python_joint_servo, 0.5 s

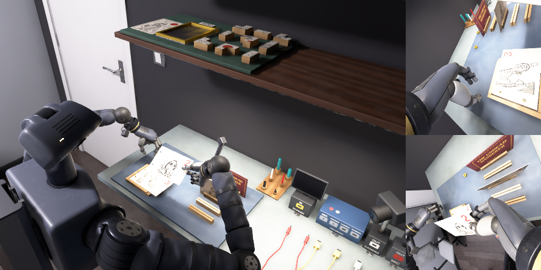R joints 61 42 -52 112 90 -71 116, 478 -19 211, -26 93 -27, 57 -8 -82, 0, tips 15 43 123, 24 54 125, 6 54 125, -10 43 56, -22 42 51. L joints 58 67 -58 109 81 -58 -3, 526 273 102, 0 0 -100, -77 64 0, 32, tips 15 -23 125, 24 -70 125, 6 -70 125, -10 -40 67, -21 -39 59. Torso joints 658. Base. Camera -145 -678 1002, 60 56 -57, 69 -72 3
right.servo_j([1.063, 0.735, -0.909, 1.962, 1.566, -1.239, 2.023])
right.gripper.move(0.000)
right.move_thumb(0.015, 0.043, 0.123)
right.move_index(0.024, 0.054, 0.125)
right.move_middle(0.006, 0.054, 0.125)
right.move_ring(-0.010, 0.043, 0.056)
right.move_little(-0.022, 0.042, 0.051)
left.servo_j([1.011, 1.176, -1.015, 1.894, 1.416, -1.017, -0.055])
left.gripper.move(0.032)
left.move_thumb(0.015, -0.023, 0.125)
left.move_index(0.024, -0.070, 0.125)
left.move_middle(0.006, -0.070, 0.125)
left.move_ring(-0.010, -0.040, 0.067)
left.move_little(-0.021, -0.039, 0.059)
torso.move(0.658)
base.move(0.000, 0.000, 0.000)

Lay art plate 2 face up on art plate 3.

right.servo_j([1.171, 0.505, -0.995, 1.751, 1.674, -1.410, 2.268])
right.move_thumb(0.016, 0.058, 0.117)
right.move_index(0.022, 0.046, 0.121)
right.move_middle(0.005, 0.045, 0.121)
right.move_little(-0.021, 0.041, 0.052)
left.servo_j([1.010, 1.176, -1.015, 1.893, 1.417, -1.016, -0.056])
left.move_middle(0.006, -0.071, 0.125)
left.move_little(-0.022, -0.039, 0.059)
